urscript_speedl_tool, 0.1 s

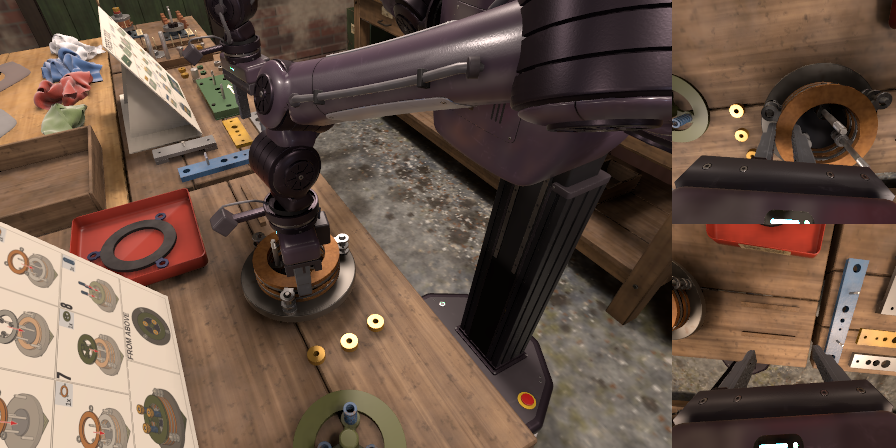R -176 365 729, 0 100 0, -60 1 80, 80. L -71 460 394, 0 100 0, -25 0 97, 22. Base. Camera 537, -3 66 75, 100 5 0

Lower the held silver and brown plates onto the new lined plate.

speedl(in_tool([0.000, 0.000, 0.000, 0.00, 0.00, 0.00]), a=5) # right
rq_move(69) # right
speedl(in_tool([-0.005, 0.005, 0.023, 0.00, 0.00, 0.00]), a=5) # left
rq_move(254) # left
set_base([0.000, 0.000, 0.00])
